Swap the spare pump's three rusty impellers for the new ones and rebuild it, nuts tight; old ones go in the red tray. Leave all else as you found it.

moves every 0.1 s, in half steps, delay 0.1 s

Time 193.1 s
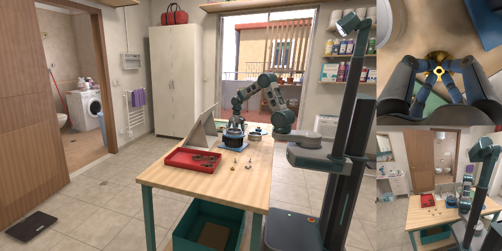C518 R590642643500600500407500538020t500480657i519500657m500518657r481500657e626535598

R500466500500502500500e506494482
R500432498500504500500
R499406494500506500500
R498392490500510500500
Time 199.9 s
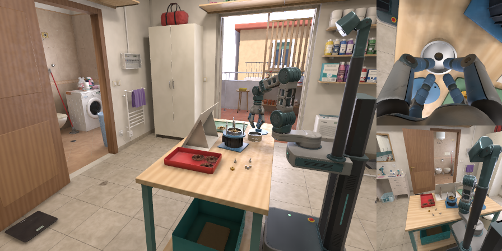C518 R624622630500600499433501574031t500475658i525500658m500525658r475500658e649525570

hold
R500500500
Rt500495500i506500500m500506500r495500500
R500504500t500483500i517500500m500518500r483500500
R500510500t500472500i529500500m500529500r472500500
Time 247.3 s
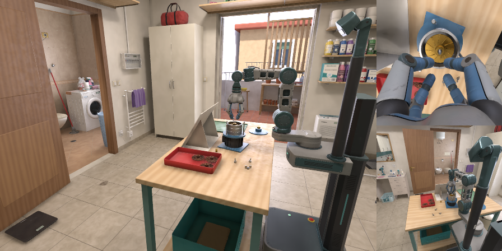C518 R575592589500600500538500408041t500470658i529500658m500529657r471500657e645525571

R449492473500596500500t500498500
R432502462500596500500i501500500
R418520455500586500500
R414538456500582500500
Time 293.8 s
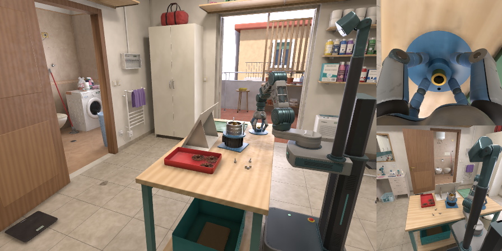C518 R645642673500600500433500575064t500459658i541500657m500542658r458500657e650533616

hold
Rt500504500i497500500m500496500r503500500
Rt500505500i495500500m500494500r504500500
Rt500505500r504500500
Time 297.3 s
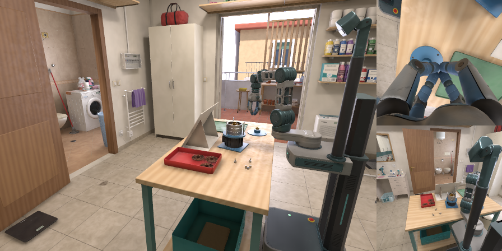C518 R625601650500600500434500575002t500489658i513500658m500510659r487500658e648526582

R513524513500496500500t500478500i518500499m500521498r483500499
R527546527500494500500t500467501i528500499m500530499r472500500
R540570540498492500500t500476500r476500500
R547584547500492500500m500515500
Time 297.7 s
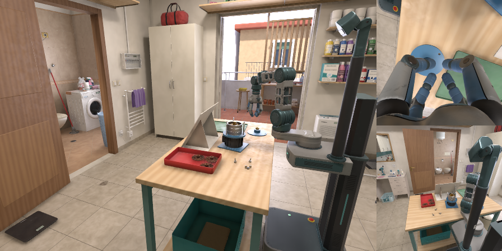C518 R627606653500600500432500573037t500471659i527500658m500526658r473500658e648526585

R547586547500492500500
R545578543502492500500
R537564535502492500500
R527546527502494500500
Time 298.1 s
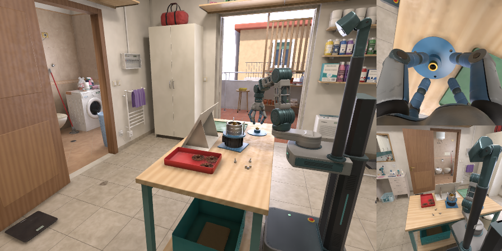C518 R637624662500600499428500569064t500459658i541500658m500541658r459500658e649527599

R513524513
R505508503
hold
hold
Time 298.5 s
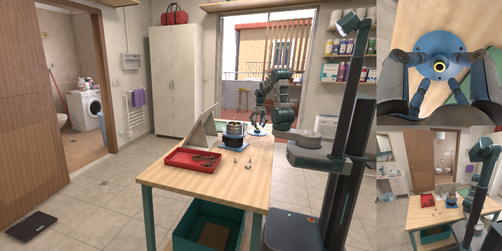C518 R641630666500600500426500567064t500459658i541500658m500541658r458500658e649529604

R498514502500498500500
R497528505
R497542503
R498548500
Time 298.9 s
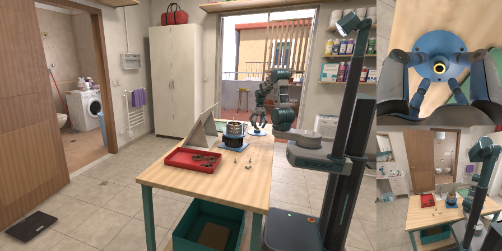C518 R640633666500600500425500566064t500459658i541500658m500541658r458500658e649529606

R500542500
R500530500
R500516500
hold
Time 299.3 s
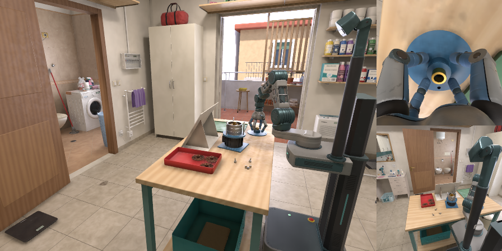C518 R640642667500600500425500566064t500459658i541500658m500541658r458500658e648531611

R500500500
hold
Rt500506500i495500500m500494500r506500500
hold
Rt500506500i495500500r506500500
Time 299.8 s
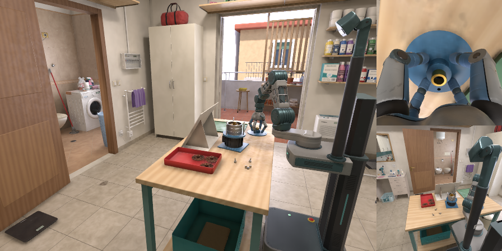C518 R640642666500600500425500566059t500461658i539500658m500539658r461500658e648531611

Rt500506500i495500500m500494500r506500500
Rt500506500i495500500m500494500r506500500
Rt500506500i495500500r506500500
Rt500501500i495500500m500494500r501500500
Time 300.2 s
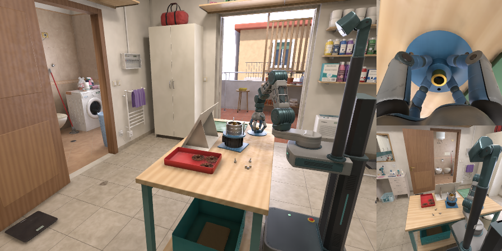C518 R640642666500600500425500566046t500468658i533500658m500533658r467500658e648531611

Ri495500500m500499499
Rt500509497i491500497m500489496r511500496
Rt500521491i475500488m500473487r529500487
Rt500530484i461500476m500459476r542500475
Rt500531483i459500474m500457473r544500473
R500496500
R500480500r543500473
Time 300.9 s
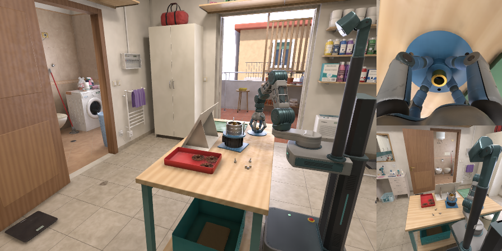C518 R640643666500600500425500566042t500470657i530500657m500530657r469500657e648531611

R500458500
R497426497
R492400490
R478386476500502500500
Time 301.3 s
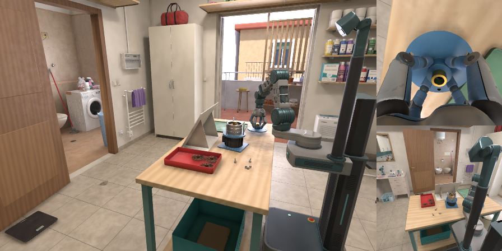C518 R640632666500600500425500566042t500470657i530500657m500531657r469500657e649529607

R465388461
R451398447500502500500
R443408437498504500500
R434420427498504500500
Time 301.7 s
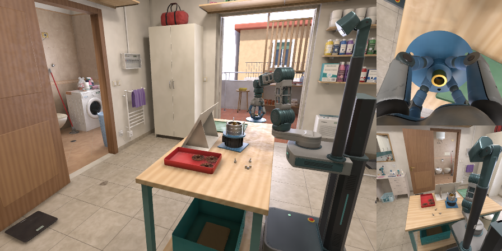C518 R632609657500600501426500568042t500470657i530500657m500531657r469500657e649526591

R431430421
R426442416500502500500
R423450413500504500500
R421458411498504500500
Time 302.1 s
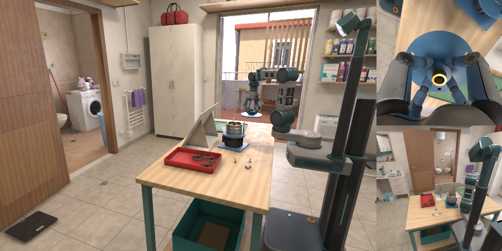C518 R617596640500600501428500569041t500471657i530500657m500531657r469500657e649525577

R420462409498504500500
R420470409
R418476408500502500500e484500465
R416482408500504502500
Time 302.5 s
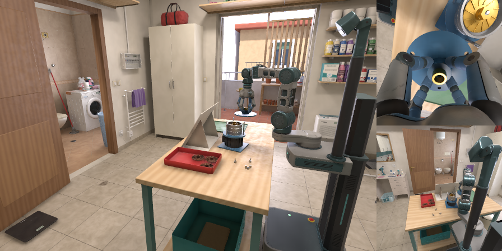C518 R600589621501600500430500571041t500471657i530500657m500531657r469500657e648525568

R418488410
R428496418498504500500
R437504428
R454514449500502502500
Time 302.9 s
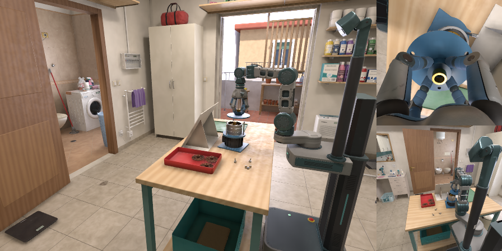C518 R583588602501600500433501574041t500471657i530500657m500531657r469500657e643526562

R471520470500502502500t500529485i459500474m499457473
R489514486
hold
hold
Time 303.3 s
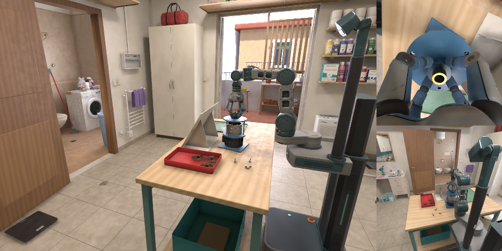C518 R578591596500600500433500575041t500471657i530500657m500531657r469500657e640526561

hold
hold
Ri459501473m499457472
R500498502i459501473m499457472
R500502502t500528485i459501473m499457472
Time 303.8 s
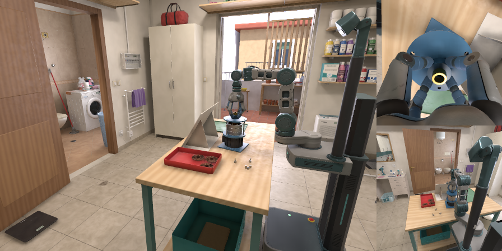C518 R578591596500600500433500574041t500471657i530500657m500531657r469500657e641526561

R500506500i459501473m499457472
R500506500i459501473m499457472
R500506500i459501473m499457472
R500508500i459501473m499457472r543501472
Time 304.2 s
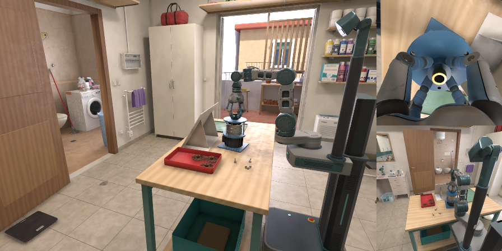C518 R578593596500600500433500574041t500471657i530500657m500531657r469500657e640526561

R502508500i459501473m499457472r543501472
R502508500i459501473m499457472r543501472
R500508500i459501473m499457472r543501472
R500508500i459501473m498457472r543501472
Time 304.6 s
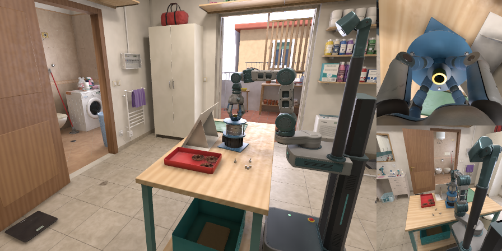C518 R578596596500600500433500574041t500471657i530500657m500531657r469500657e640526561

R502508500i459501473m498457472r543501472
R502508500t500528486i459501473m498457472r543501473
R500506500i459501473m498457472r543501473
R500502500i459501473m498457472r543501473
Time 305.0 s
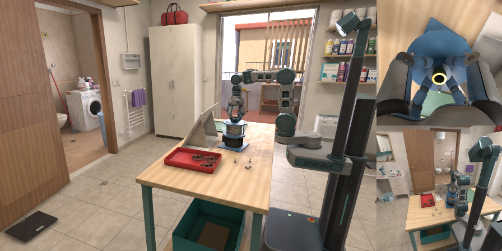C518 R578598596500600500433500574041t500471657i530500657m500531657r469500657e640526561

Ri459501473m498457472r543501473
Ri459501473m498457472r543501473
Ri459501473m498457472r543501473
R500496500i459501473m498457472r543501473
Ri459501473m498457472r543501473
Ri459501473m498457472r543501473
Ri459501473m498457472r543501473
R500500500t500524489i464501478m498462478r538501478
Rt500510496i484501493m499483493r517501493
Rt500499500i501500500m500501500r499500500
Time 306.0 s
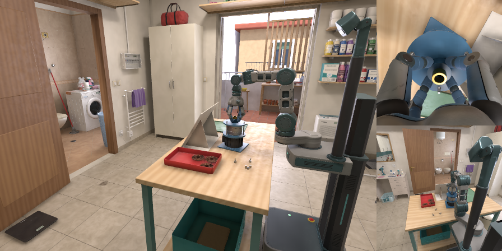C518 R578598596500600500433500574042t500471657i530500657m500531657r469500657e640526561

Rt500497500i503500500m500503500r497500500
Rt500496500i504500500m500504500r496500500
Rt500489500i510500500m500510500r490500500
hold
Rt500493500m500506500r494500500
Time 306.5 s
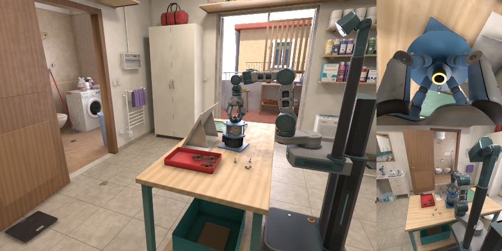C518 R578598596500600500433500574053t500465657i535500657m500536658r464500658e640526561

Rt500498500m500501500
hold
hold
R500484500
R500466500
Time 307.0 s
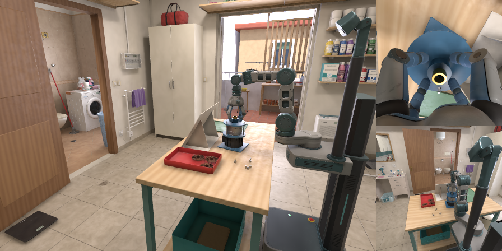C518 R578598596500600500433500574065t500458657i542500658m500542658r458500658e640526561

R500450500
R500444498
R496462472
R490488439
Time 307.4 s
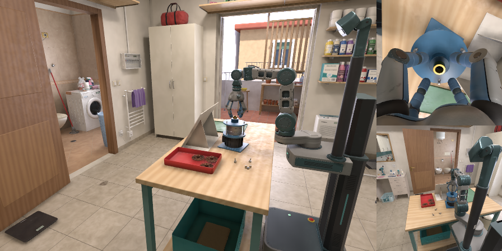C518 R578588596500600500433500575065t500458657i542500658m500541658r458500658e641526560

R485508405
R483520387
R481530379500498500500
R481540379
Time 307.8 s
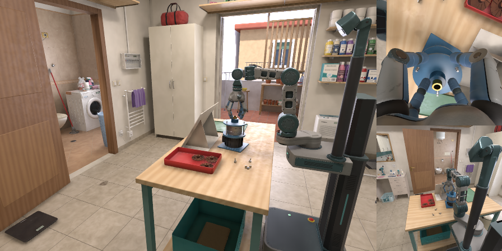C518 R575589578500600500433500574065t500458657i542500658m500541658r458500658e643526554

R480552384
R482564391
R485580405
R488594419
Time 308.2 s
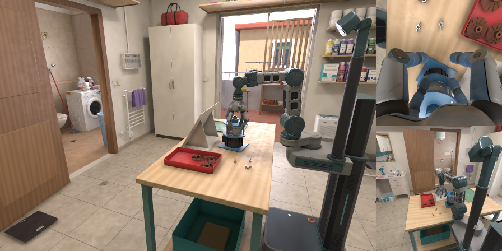C518 R571600553501600501433500574065t500458657i542500658m500541658r458500658e642526546

R490602439
R492604457498498502500
R497592476
R500572490
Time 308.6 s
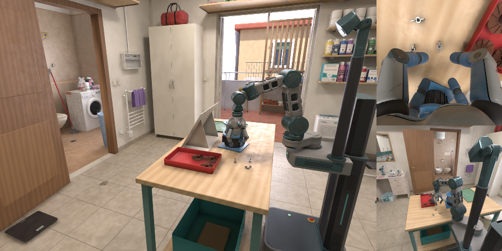C518 R569621539501600501433500574065t500458657i542500658m500541658r458500658e635528541

R500542498
R500516502
hold
hold
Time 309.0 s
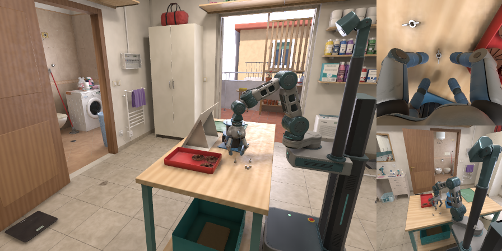C518 R568631538500600500432500573065t500458657i542500658m500541658r458500658e630529540

R498504500t500503500i496500500m500496500r504500500
R498508498t500512500i488500500m500487500r513500500
R500510498i488500500
R501510496t500512500i488500500m500487500r513500500
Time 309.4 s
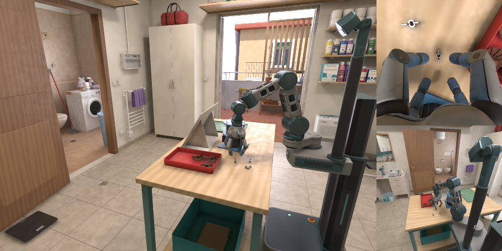C518 R568632538500600500432500574057t500462657i538500658m500538658r462500658e630529540

R501510494500498500500t500506500i494500500m500498499r505500499
R500512492t500508497i488500495m500487495r513500495
R500514492500498500500t500504500i495500500m500495500r505500500
R500512492500498500500t500504501i496500501m500497501
